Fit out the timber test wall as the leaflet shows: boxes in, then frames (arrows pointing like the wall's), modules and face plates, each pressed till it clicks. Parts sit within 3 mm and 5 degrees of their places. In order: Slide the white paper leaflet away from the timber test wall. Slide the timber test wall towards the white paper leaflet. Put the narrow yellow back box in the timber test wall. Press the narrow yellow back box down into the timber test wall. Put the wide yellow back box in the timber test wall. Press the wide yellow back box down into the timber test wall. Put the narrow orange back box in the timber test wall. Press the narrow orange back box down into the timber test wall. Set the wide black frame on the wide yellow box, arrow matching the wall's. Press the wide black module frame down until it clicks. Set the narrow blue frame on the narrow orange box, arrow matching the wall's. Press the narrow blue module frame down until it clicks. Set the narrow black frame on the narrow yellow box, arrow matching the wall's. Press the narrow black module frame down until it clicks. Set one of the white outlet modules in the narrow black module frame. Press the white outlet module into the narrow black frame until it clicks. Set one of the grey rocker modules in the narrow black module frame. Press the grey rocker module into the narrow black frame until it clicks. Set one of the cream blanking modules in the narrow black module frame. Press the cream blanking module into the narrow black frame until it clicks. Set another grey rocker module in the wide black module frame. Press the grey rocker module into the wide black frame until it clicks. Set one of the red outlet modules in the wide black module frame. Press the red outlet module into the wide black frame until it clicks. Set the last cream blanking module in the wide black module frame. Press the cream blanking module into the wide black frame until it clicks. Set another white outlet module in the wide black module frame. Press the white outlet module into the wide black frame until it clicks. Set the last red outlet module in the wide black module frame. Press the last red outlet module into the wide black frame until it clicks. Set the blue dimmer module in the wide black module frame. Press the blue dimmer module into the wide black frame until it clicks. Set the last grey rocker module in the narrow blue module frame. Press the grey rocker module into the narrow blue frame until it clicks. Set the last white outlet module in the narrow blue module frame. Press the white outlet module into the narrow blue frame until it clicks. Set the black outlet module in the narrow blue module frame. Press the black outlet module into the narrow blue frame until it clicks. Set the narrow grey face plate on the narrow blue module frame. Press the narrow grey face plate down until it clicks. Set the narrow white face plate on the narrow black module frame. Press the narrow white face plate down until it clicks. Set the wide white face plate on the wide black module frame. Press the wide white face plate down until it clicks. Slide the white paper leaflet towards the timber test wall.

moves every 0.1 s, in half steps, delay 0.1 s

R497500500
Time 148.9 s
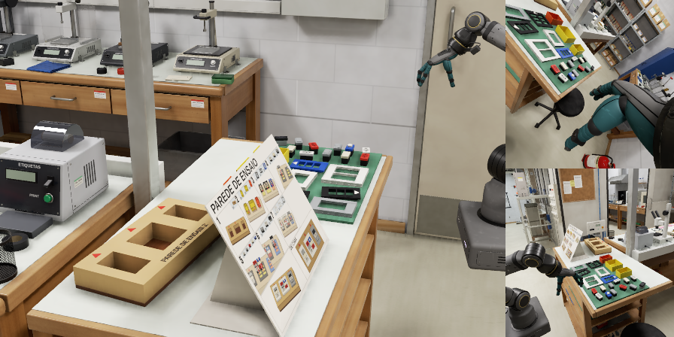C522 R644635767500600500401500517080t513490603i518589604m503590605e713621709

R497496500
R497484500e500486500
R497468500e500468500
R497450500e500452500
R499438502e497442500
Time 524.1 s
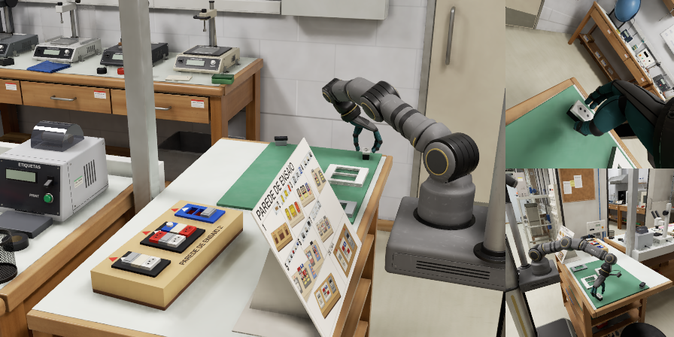C522 R589685753500600500599500486033t513516604i518562605m503562605e583624680

Rt500506499i500497500m500499500
Rt500503500i500497500m500496500
Rt500504500i500495500m500495500
R500500500i500495500m500495500
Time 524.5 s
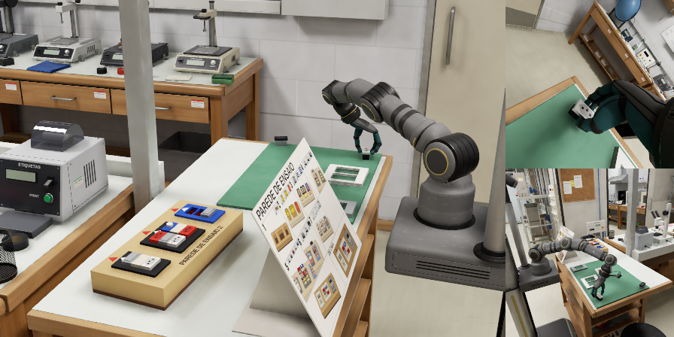C522 R589686753500600500599500486024t513522604i518558605m503559605e583624680

Rt500501500i500499500m500500499
Rt500505498i500498499m500499499
Rt501510497i500495498m500498499
hold
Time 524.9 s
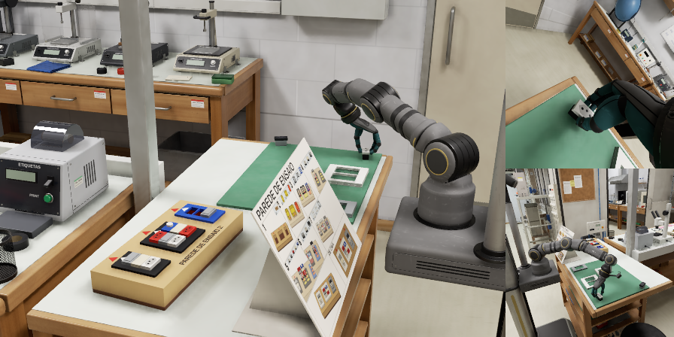C522 R589686753500600500599500486020t513523604i518556605m503557605e583624680

R500492500t501509498i500494498m500496499
R500486500
R500478500
R500476497i499494499
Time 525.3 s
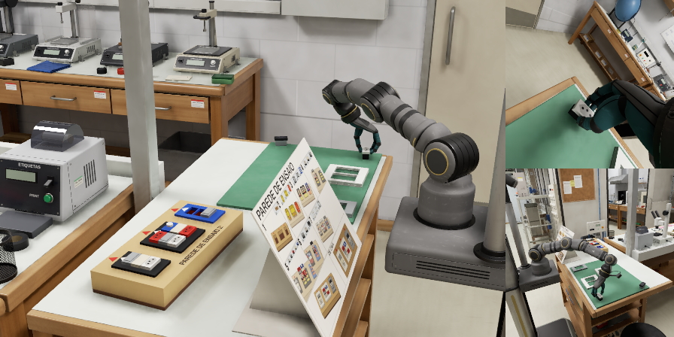C522 R589685753500600500599500486019t513524604i518555605m503556605e583624680

R500480497
hold
R500494500
hold
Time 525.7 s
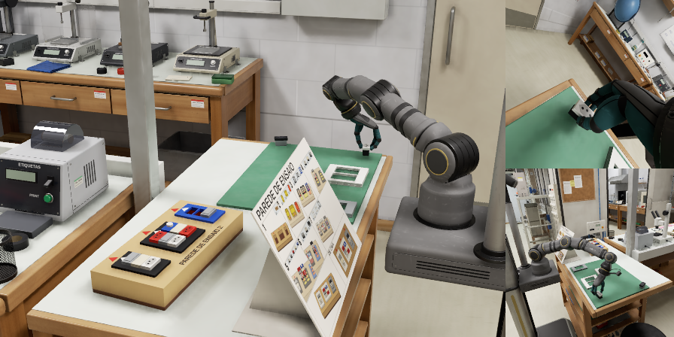C522 R589682753500600500599500486019t513524604i517556605m503556605e583623679

hold
hold
R484496485500494500500
R465492467500486500500
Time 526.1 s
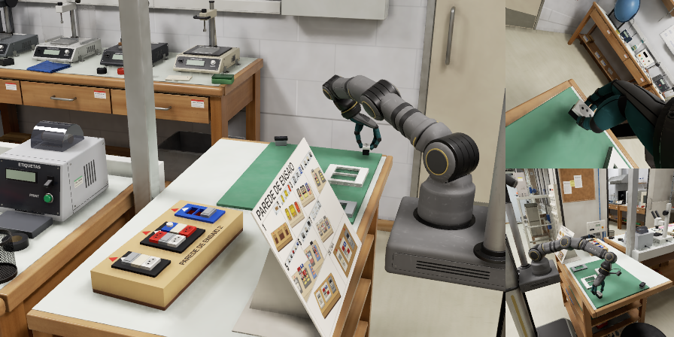C522 R589682753500600500599500486019t513524604i517556605m503556605e583622679

R437486435500472500500
R413482411500460500500
R394482390500448500500e462404389
R386482381500438500500
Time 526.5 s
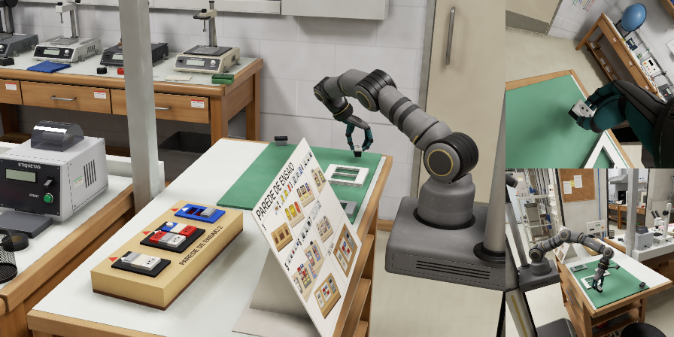C522 R577679741500600500600500505019t513524604i517556605m503556605e576610666

R381482377500430500500
R382482375500424500500
R381484377500418500500
R381484377500414500500
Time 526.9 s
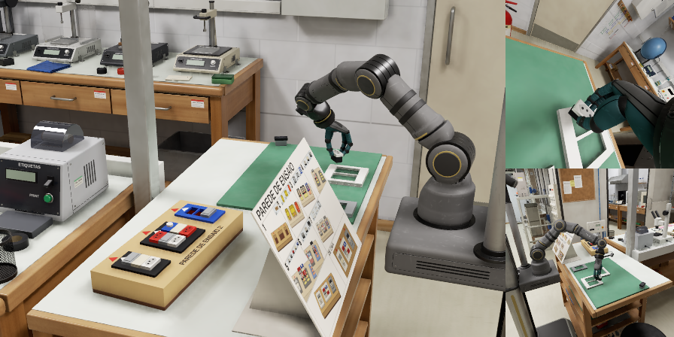C522 R558677721499600501589500545019t513524604i517556605m503556605e575597647

R383484378500410500500
R386484381499410502500
R390484384499410502500
R391486387497410500500
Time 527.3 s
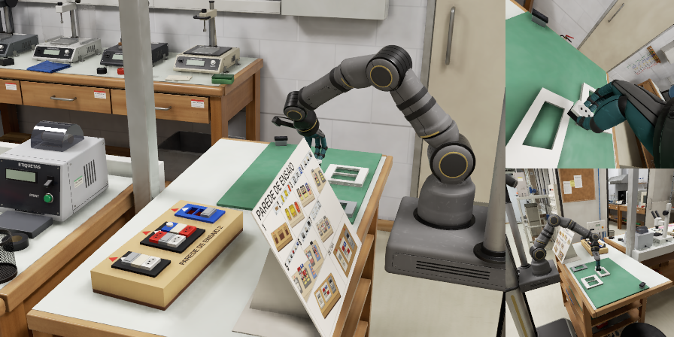C522 R541674704499600501562500579019t513524604i517555605m503556605e578591637

R392486389500410500500t500509497m500498499
R391486390500410500500
R391484387499410502500
R389484386499410502500
